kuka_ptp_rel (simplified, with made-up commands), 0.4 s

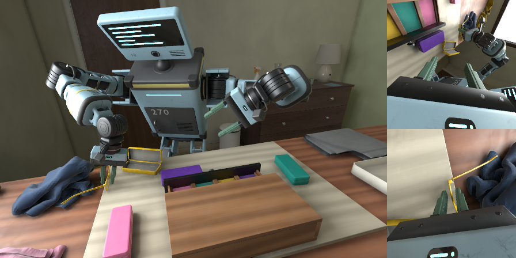R joints 142 14 -124 95 -82 73 51, 534 -110 849, 13 -24 -96, 39 -88 27, 20. L joints 123 75 -78 106 -39 74 30, 457 268 1046, 0 -82 -58, 0 -58 82, 66. Torso joints 351. Base. Camera 1032 321 1277, -90 -19 -39, -19 98 -5

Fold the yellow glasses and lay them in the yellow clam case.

R: PTP_REL {A1 -0.14, A2 -0.07, A3 -0.03, A4 -0.21, A5 -0.05, A6 0.00, A7 -0.10}
R: GRIP(14.0)
